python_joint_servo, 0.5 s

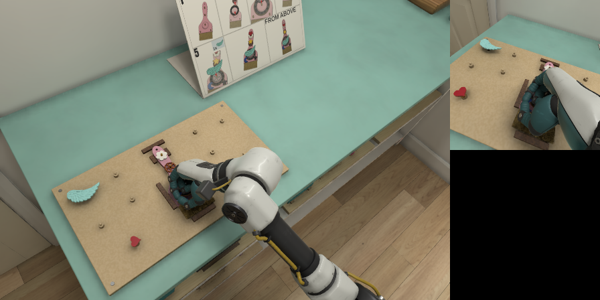R joints 23 23 105 35 -78 28, 563 -273 20, 8 44 -89, 98 -19 0, 0, tips 18 40 107, 19 52 108, 6 43 74, -10 40 66, -21 39 60. Torso joints 272. Base. Camera 343 -71 670, 29 -48 -83, -76 -64 10
arm.servo_j([0.398, 0.396, 1.835, 0.607, -1.353, 0.494])
arm.gripper.move(0.000)
arm.move_thumb(0.018, 0.040, 0.107)
arm.move_index(0.019, 0.052, 0.108)
arm.move_middle(0.006, 0.043, 0.074)
arm.move_ring(-0.010, 0.040, 0.066)
arm.move_little(-0.021, 0.039, 0.060)
torso.move(0.272)
base.move(0.000, 0.000, 0.000)

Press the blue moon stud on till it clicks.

arm.servo_j([0.385, 0.389, 1.809, 0.604, -1.322, 0.475])
arm.move_thumb(0.018, 0.044, 0.105)
arm.move_index(0.020, 0.047, 0.105)
arm.move_middle(0.006, 0.043, 0.070)
arm.move_ring(-0.010, 0.040, 0.062)
arm.move_little(-0.020, 0.039, 0.056)
